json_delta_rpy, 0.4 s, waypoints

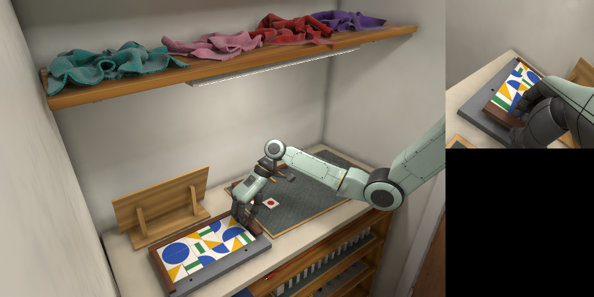R 511 391 64, 0 7 -100, -6 100 7, 16, tips 19 39 148, 31 73 150, 8 75 149, -14 51 68. Camera -152 783 769, 79 -38 -48, -46 -89 -6

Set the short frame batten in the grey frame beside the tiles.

{"arm": {"position": {"x": 0.0, "y": 0.0, "z": -4.0}, "rotation": {"roll": 1.3, "pitch": 1.0, "yaw": -1.4}, "grip": 0.02, "thumb": {"thumb_x": 2.0, "thumb_y": 14.7, "thumb_z": -4.3}, "index": {"index_x": -1.2, "index_y": -7.6, "index_z": -2.2}, "middle": {"middle_x": -0.7, "middle_y": -5.5, "middle_z": -2.5}, "ring": {"ring_x": 0.0, "ring_y": 0.0, "ring_z": -0.1}}}
